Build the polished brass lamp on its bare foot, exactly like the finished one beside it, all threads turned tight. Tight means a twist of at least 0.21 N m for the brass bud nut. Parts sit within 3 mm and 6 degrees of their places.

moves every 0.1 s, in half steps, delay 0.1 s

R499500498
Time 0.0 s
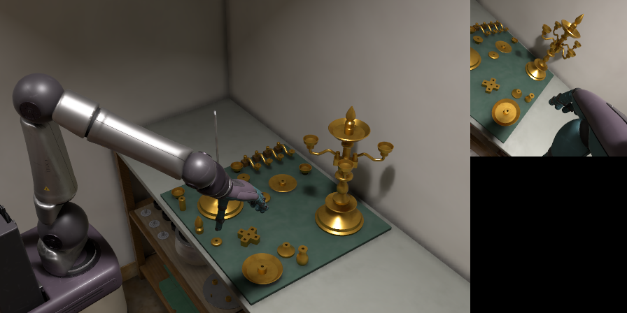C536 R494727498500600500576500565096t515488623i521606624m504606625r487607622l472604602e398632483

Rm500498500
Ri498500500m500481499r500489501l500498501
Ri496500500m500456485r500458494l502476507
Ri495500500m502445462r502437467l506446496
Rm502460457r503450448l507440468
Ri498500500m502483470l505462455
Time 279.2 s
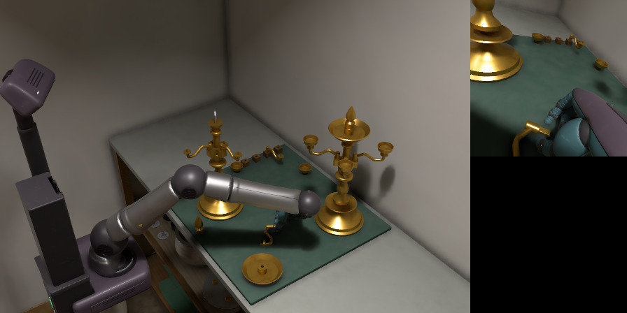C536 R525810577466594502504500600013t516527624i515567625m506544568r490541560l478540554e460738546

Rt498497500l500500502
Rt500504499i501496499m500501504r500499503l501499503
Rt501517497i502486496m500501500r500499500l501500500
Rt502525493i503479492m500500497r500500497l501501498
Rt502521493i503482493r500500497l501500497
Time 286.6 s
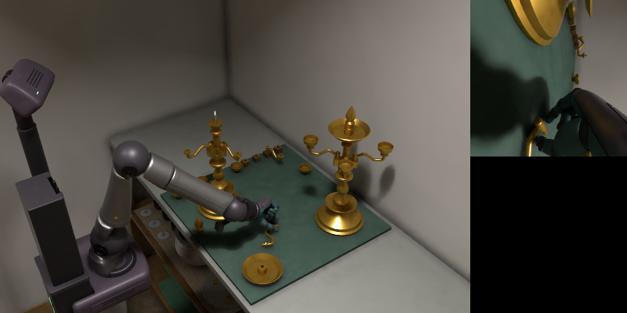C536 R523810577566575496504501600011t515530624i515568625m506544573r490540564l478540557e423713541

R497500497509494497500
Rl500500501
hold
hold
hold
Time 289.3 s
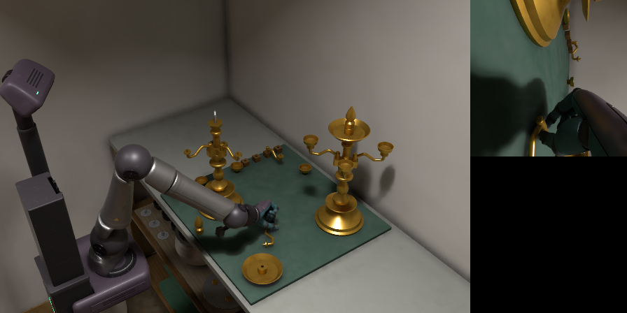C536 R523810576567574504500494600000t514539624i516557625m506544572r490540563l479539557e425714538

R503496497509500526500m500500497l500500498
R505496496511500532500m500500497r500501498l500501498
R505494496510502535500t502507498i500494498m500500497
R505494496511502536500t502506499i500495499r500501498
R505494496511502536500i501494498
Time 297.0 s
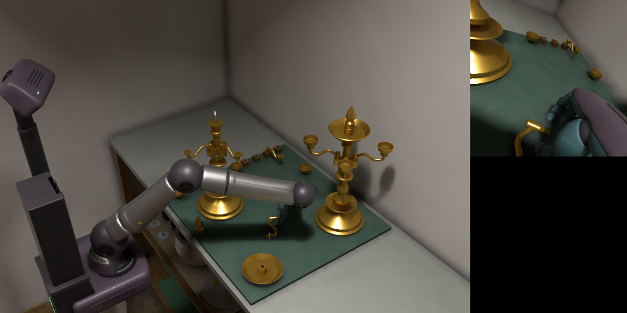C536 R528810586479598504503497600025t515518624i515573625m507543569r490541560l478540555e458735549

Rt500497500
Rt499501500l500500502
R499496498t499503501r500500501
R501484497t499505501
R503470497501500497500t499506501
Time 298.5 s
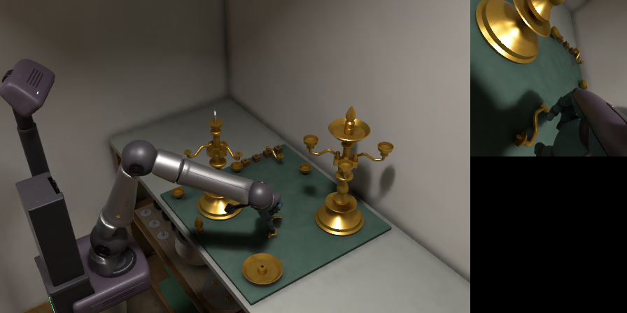C536 R518800569535594500494502600023t515520624i515574625m507544574r490540566l479539559e428715544

R462522477494502466500
R483526487497502480500
R497522491
R501514496
hold
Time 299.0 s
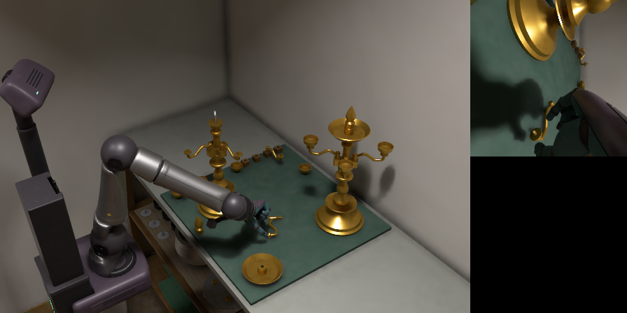C536 R513803565552585497496506600023t515520624i515574625m507544574r490540566l479539559e415710544

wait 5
R499498498
hold
hold
R508508499499498498500
R515516499499496498500
R519522500
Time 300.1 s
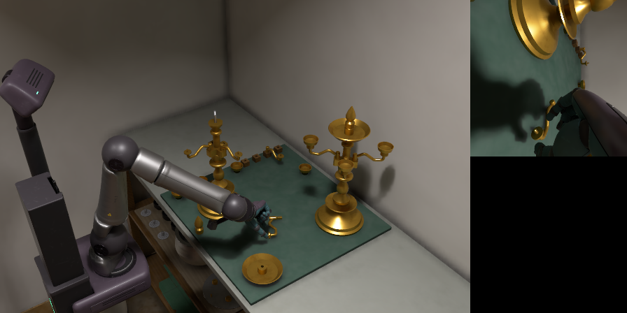C536 R514804565553585497496506600023t515520624i515574625m507544574r490540566l479539559e416710544

R516522498499496498500
R515520499
R510516499
R506512500
hold
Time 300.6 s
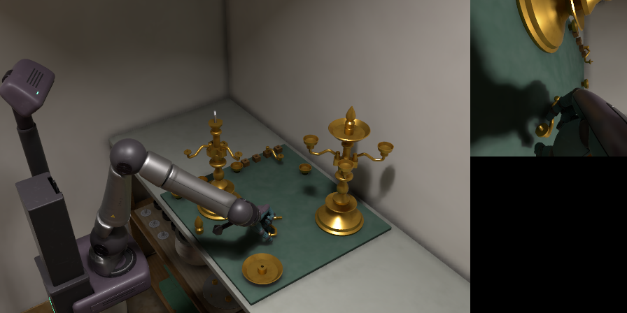C536 R517808565553585498494507600023t515520624i515574625m507544574r490540566l479539559e421712542

hold
hold
Rt500504500i500495500
R497500499
Rt500504500i500495500
Rt500504500i500495500
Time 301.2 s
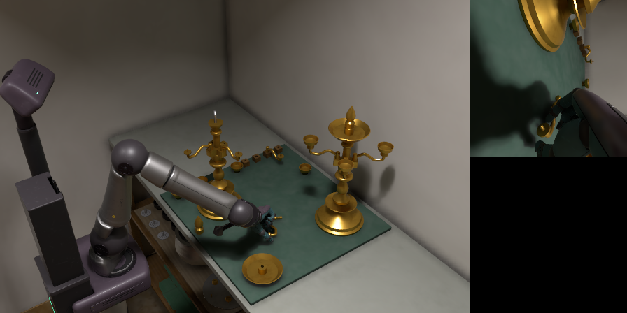C536 R518809565553584498494507600018t515523624i515570625m507544574r490540566l479539559e422712542

Ri500495500
Rt500503500i500495500
Rt500504500i500495500
Rt500504500i500499500
Rt500499500i500498500
Rt500503499i501494498m499500499
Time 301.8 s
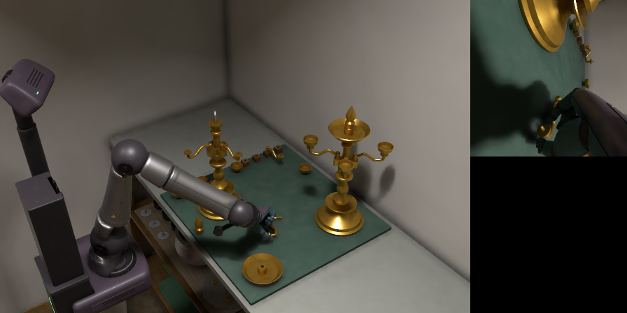C536 R518809565553584498494507600011t515528624i515564626m507544574r490540566l479539559e422712542

Rt500505499i501492498m500500497r500500497l501500498
Rt500507498i501492498
Rm500500497r500500497l501500497
Rm500500497r500500497l500500497
R497498499501500502500t501504499i501496499m500500497
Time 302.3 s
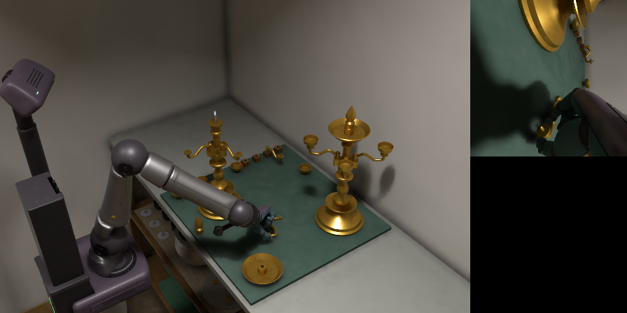C536 R518809565553584498494507600010t515528624i515562625m507544570r490540562l479539557e422712542

R499498498502500506500m500500497r500501498l500501499
R499498498503500509500l500501499
R503496497506500517500i500496499
R503494497508500523500
R505492496512502528500
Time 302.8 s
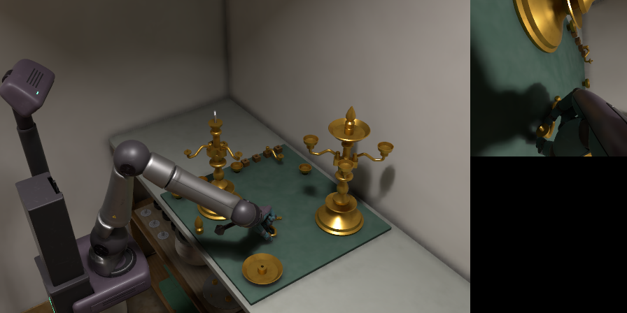C536 R518809565548588499494504600010t515528624i515562625m507544567r491541560l479540554e424713542

R508490497513502529500
R508490497513502531500m500500501
R508490497513502531500t499501500
R507490495513502531500i500499500l500500501
R509492495513502531500t499501501i500498501m500500507r499499506l500499505
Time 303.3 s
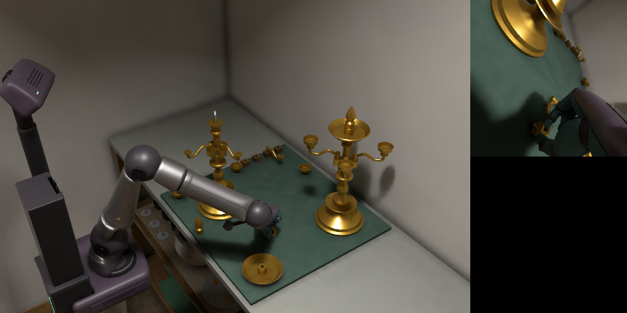C536 R519808565530595507495494600004t516532623i516559625m507544568r491541560l479540554e431716540

R509492495513502531500t500502501
R509492497513502531500t500502501i500497500
R509494497513504531500t500504500i501495500
R508494497512504528500t500504500i501495500
Rt500504500i501495500
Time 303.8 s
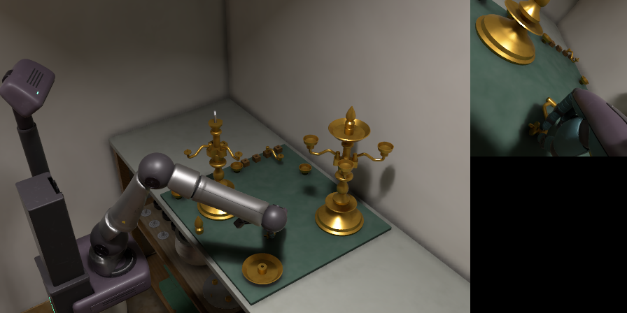C536 R520806564509598515499485599000t515535624i516555626m507544574r490540566l478539559e440721538

R501498497t500504500
Rt500504500
Rt500504500
Rt500504500
R498488501t500502500i500501500
R497474503500502500500t500495500i499507501
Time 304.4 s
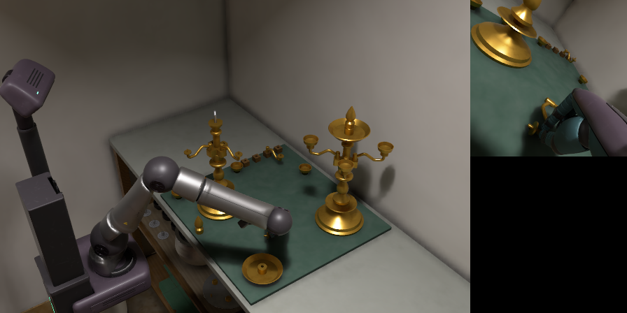C536 R520806564503598518501482598000t515540625i517552626m507544574r490540566l478539559e443724537

R498466511497512499500t500490500i498511500
R500470523495524498500t500489500i498513500
R501476538491540499500
R504478552489554498500t500497499
R503480556487566498500
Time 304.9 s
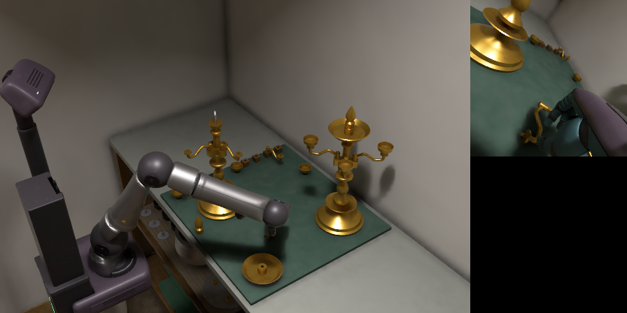C536 R521802567505599515511485598009t515529625i515563626m507544574r490540566l478539559e438720539

R503482556485572499500
R500488547485574501500
R498496537485574501500
R495506523486572503500
R491516510485568505500
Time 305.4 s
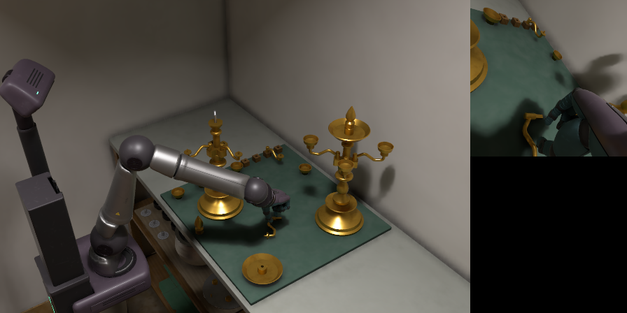C536 R522799577508600501555494584011t515529624i515565626m507544574r490540566l478539559e425713549

R489520498487558505500
R488520491489546504500
R493514492494530502500
hold
R497502497498508501500
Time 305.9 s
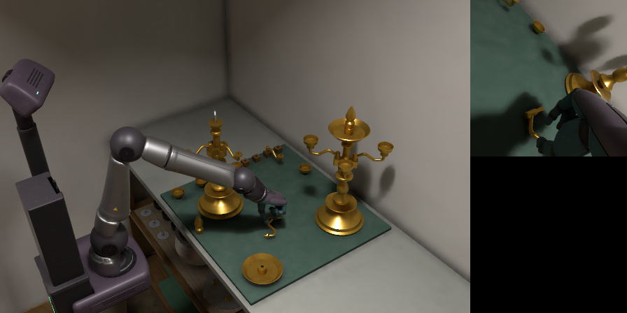C536 R520803577504600491582502558011t515529624i515565626m507544574r490540566l478539559e419711556

hold
hold
hold
R499510496
R499520496
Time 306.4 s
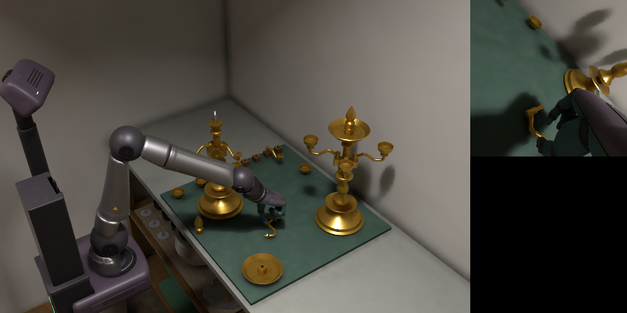C536 R520803576503599490584503555011t515529624i515565626m507544574r490540566l478539559e418711556

R499528496
R501528496
R499524496
R499520496
R497514497503500501500
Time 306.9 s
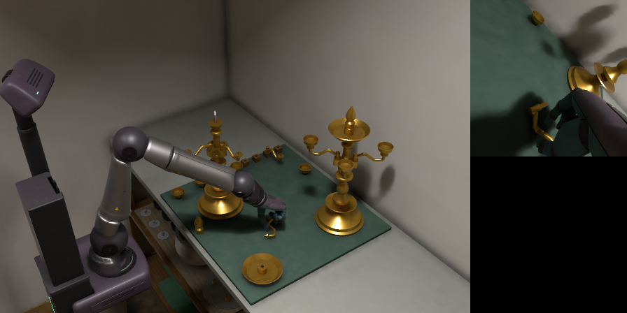C536 R520808576503599490584503555011t515529624i515565626m507544574r490540566l478539559e421712556

hold
R499502498
R499500498500500500500
hold
hold
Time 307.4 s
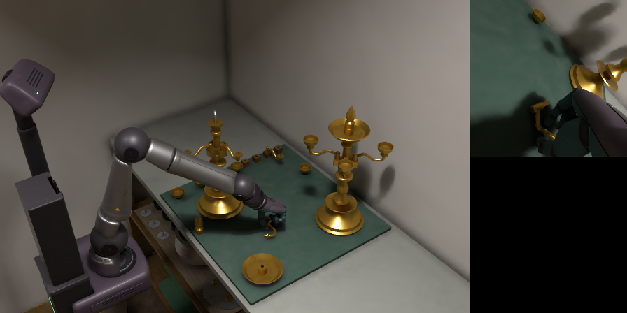C536 R520810576502600491584503555010t515529624i515565626m507544574r490540566l478539559e422712556

Rt500504501i501494500
hold
R499502498t500505500i501493499
Rt500506499i501492499
Rt500506500
Rt499500500i501494500
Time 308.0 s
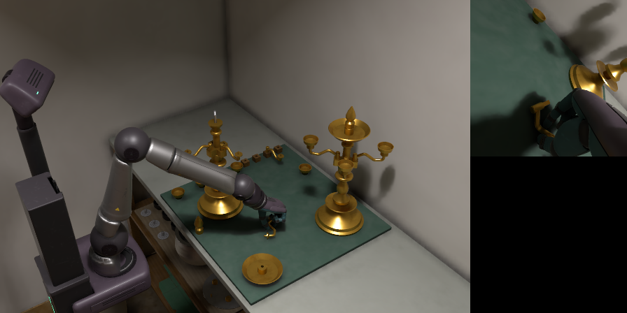C536 R520810576503600491584503555003t515534625i516559626m507544574r490540566l478539559e422712556

Rt500500499
Rt501505498i501494498m500500499r500501499
Rt501509498i501492497m500500497r500500497l501500497
Rt501508498
Ri501492497m500500497r500500497
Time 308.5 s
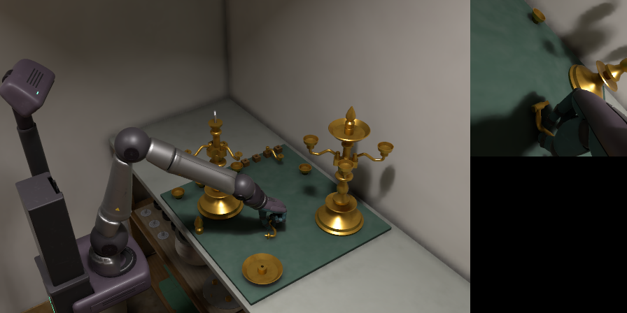C536 R520810576503600491584503555000t515536624i516556626m507544573r490540565l479539559e422712556

Rm500500497r500500497l501500497
Rm500500497
Rm500500497r500500497
Rm500500497r500501498l500501498
hold
Rm500500497r500501499
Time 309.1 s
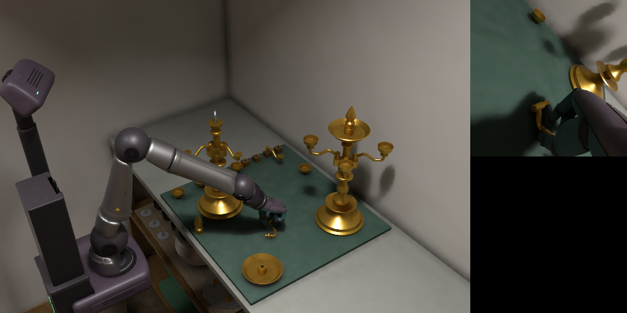C536 R520810576503600491584503555000t515537624i516556626m507544567r490540559l479540553e422712556

hold
R502500495500498500500r500501499l500501499
R506498492500496500500
R507498489500490500500
R507498489500486500500r500501499
R506498492500480500500
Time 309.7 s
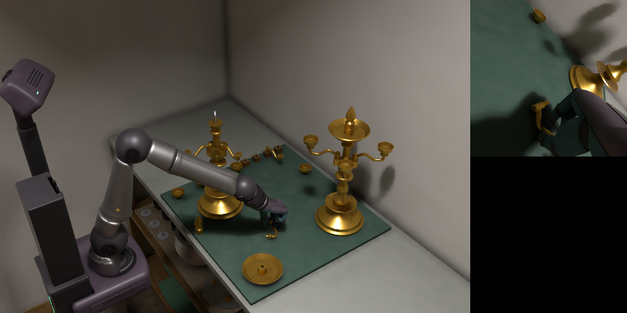C536 R521810575503600491582503557000t515536624i516556626m507544565r490541558l478541552e423712555

R507498491500474500500
R509498490500468500500
R511498490500462500500
R512498487500456500500
R512498487502452499500
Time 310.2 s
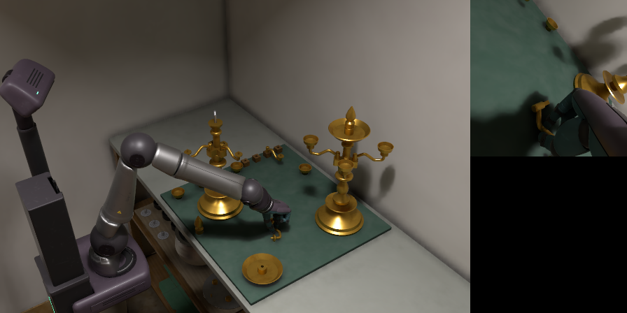C536 R523810573504599491569504572000t515536624i516556626m507544565r490542557l478541552e427714552

R512498485502448499500
R514498485502446499500
R514498485500448500500
R514498485500450500500
R511500488500454500500
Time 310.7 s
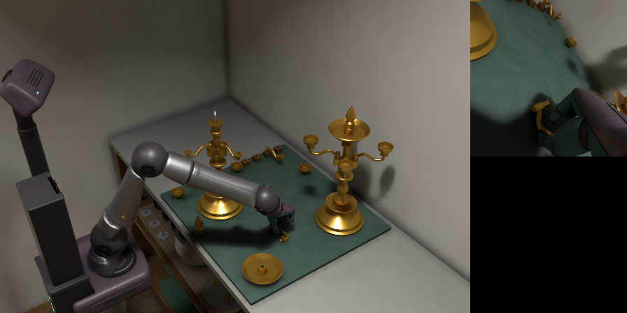C536 R526810571507600493540503592000t515536624i516556626m507544565r490542557l478541552e435718546

R511500488500460500500
R507498491500466500500
R507498491500472500500
R504500492500478500500
R502498495500482500500
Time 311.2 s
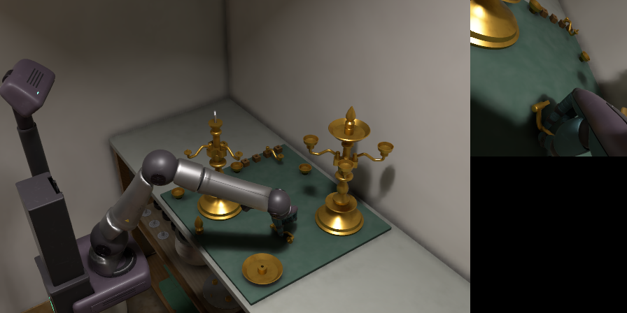C536 R528810569509599495516503599000t515536624i516556626m507544565r490542557l478541552e441722542

R501498497
hold
hold
hold
Rt500505499i501494498
Rt500502500i500498500
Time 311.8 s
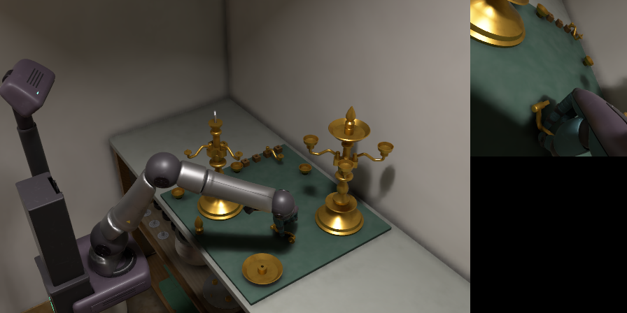C536 R529810568509600496509503599000t515536624i516556626m507544565r490542557l478541552e444724541

Rt500499500i500501500
Rt500497500i499503500
Rt500495499i499505499
Rt500494500i499508500m500499504r500499504l500499503
Rt500497500i499506500m500499505
Ri500503500
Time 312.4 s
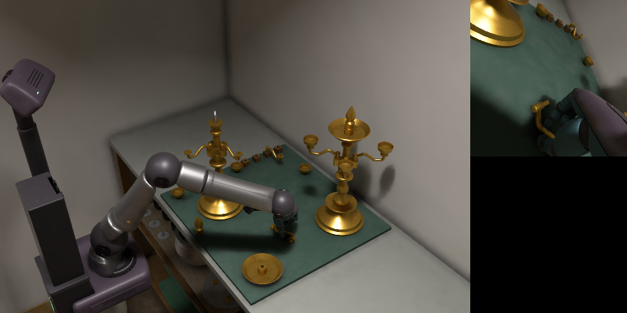C536 R529810568509600496510503599006t515531624i515561625m507544565r490542558l478541553e444724541

Rr500500502l500500502
Rm499500502r500500502
Rl500500502
Rm500500502r500500502
Rm500500502r500500502l500500502
R497498499501500496500m500500502r500500502
R496498499501500491500m500500502
R494498500500500483500m500501502r500499501l501499501
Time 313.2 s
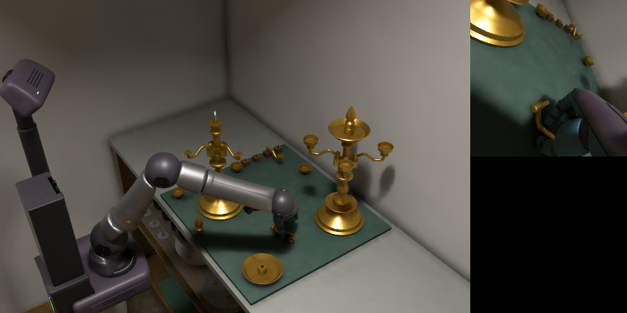C536 R529810568509599496509503599009t515530624i516564625m506543572r490541565l478540558e444724541

R494500500499500475500r500499501l501499501
R492500501499500466500e456472503
R492498501498500458500
R490500501496500453500
R490500501497500450500
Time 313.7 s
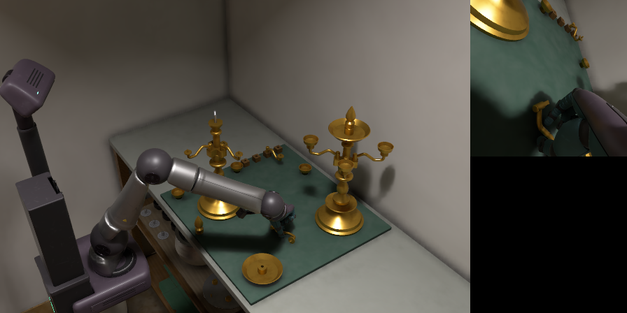C536 R529810569526596496510502600009t515530624i516564625m506544574r490540566l479539559e437719541

R489502500496500448500
R489504500497502450500
R489504500497502455500
R491504499497502463500
R493504498496500472500
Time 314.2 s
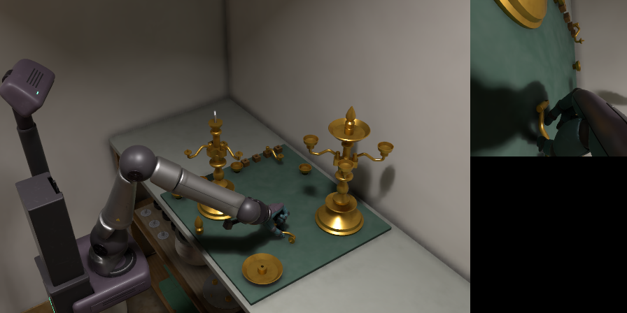C536 R528809569557582494511500599009t515530624i516564625m506544574r490540566l479539559e427715538

R495502498497500480500
hold
hold
hold
R497500499
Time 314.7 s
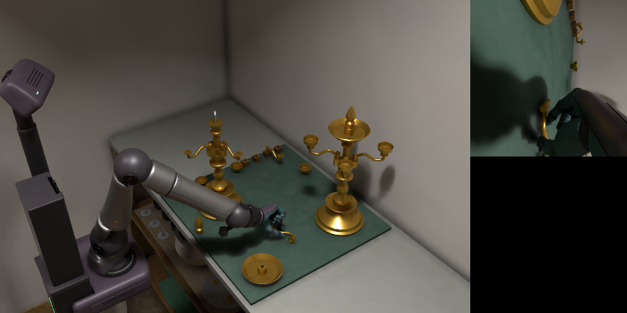C536 R528810569567574492511500599009t515530624i516564625m506544574r490540566l479539559e425715534

hold
hold
R497498499497500499500t500505500i500495500
hold
Ri500495500
Rt500504500i501495500
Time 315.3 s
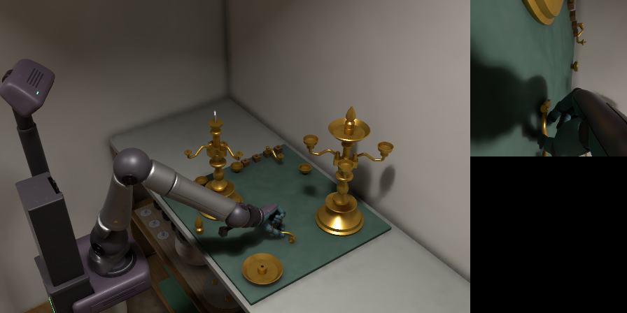C536 R528810569568573492511501599003t515533624i516560626m506544574r490540566l479539559e425714534

Rt500499500i501495500
Ri501494500
Rt500502499i500498499
Rt501508498i501494497m500500499r500500499l500500499
Rt501511497i501493496m500500497r500500497l500500497
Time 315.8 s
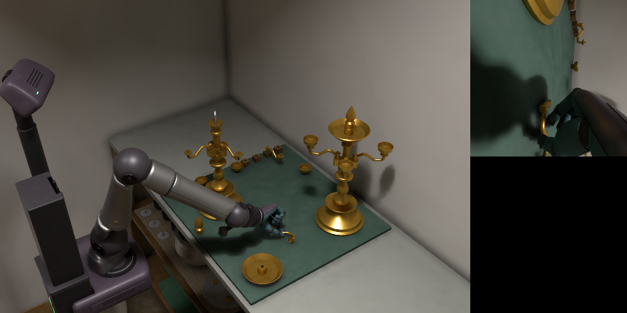C536 R528810569568573492511501599001t515534624i516555626m506544574r490540566l479539559e424714534

Ri501492497l501500497
Rt500508498m500500497r500500497
R499492498m500500497r500500497l501501498
R497486499m500500497l500500498
R497482499499502503500m500500497r500500497l500500498
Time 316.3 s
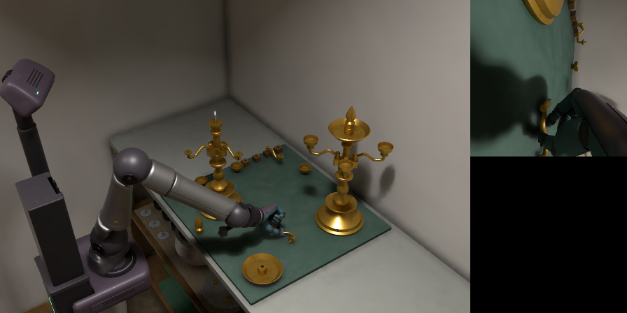C536 R528809569568573491511501599000t515536624i516555625m506544570r491540561l479540555e424714534

R496482501498502505500m500500497r500500497l500500498
R494484502497504510500
R494486502496506512500m500500497r499501498l500501498
R491484499495510517500
R489484500494512519500m500500497
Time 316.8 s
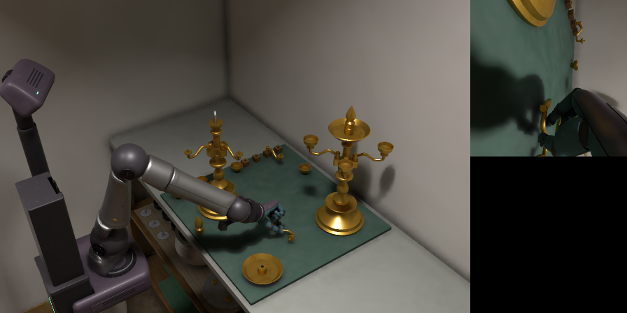C536 R527807569564576489513504599000t515536624i516555625m507544565r490540558l479540552e423713538

R488482502494514524500m500501498r500501499l500501499
R488480502493516528500
R486480503492518532500
R485480501492520537500r500501499
R485484499493524539500
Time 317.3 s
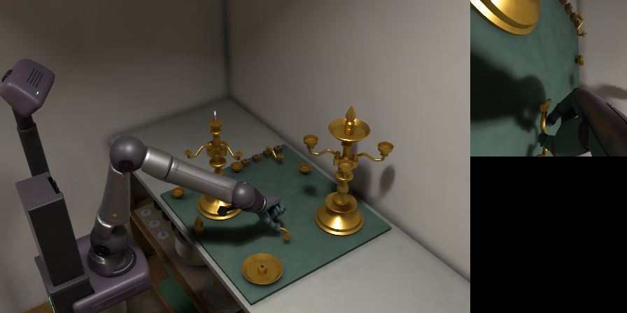C536 R524804569548586480521511597000t515536624i516555625m507545563r490541557l478541551e421712545

R485486499493526539500
R485490499493528541500
R485492499493528541500
R485494499495528540500
R485496499497528539500
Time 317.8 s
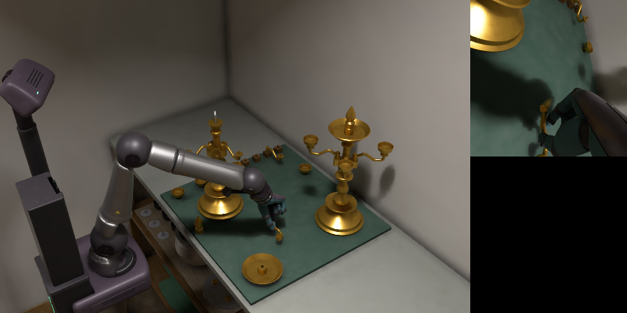C536 R521802569519593470533523592000t515536624i516555625m507545563r490542556l478541551e424713551

R485496499497530539500
R485496499499530539500
R484498497499532539500
R484498497501532538500
R486498496501532540500
